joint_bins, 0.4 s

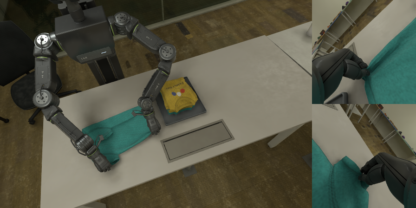R joints 68 18 -92 49 70 -33 15, 681 -105 22, 0 0 -100, 91 41 0, 0, tips 12 33 104, 18 43 105, 4 42 106, -10 38 102, -23 40 92. L joints 69 40 -102 90 32 -53 82, 577 182 15, 0 0 -100, -100 -9 0, 0, tips 13 -35 105, 19 -45 106, 3 -42 106, -11 -38 103, -23 -40 92. Torso joints 708. Base. Camera 1035 147 997, -54 10 -83, 31 94 -10

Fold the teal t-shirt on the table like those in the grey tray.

137 148 128 171 109 113 157 0 128 128 128 128 128 128 128 128 128 128 128 128 128 128 128 130 133 129 139 128 122 129 0 128 128 128 128 128 128 128 128 128 128 128 128 128 128 128 128 128 128 128
